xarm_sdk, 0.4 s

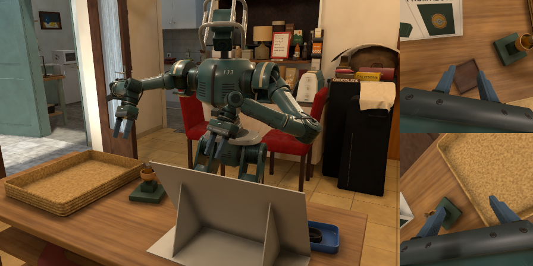R 503 -241 212, 47 -2 -88, -38 -91 -18, 90. L 476 161 189, 46 -18 -87, -36 -93 1, 44. Base. Camera 1474 671 598, -84 -47 -28, -48 87 -2
right.set_servo_cartesian([503.2, -241.2, 212.4, -168.1, -26.0, -28.1])
right.set_gripper_position(696)
left.set_servo_cartesian([475.6, 161.4, 189.0, 179.7, -29.8, -20.7])
left.set_gripper_position(344)
base.move(0.0, 0.0, 0.0)

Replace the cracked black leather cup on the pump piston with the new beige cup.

finish()
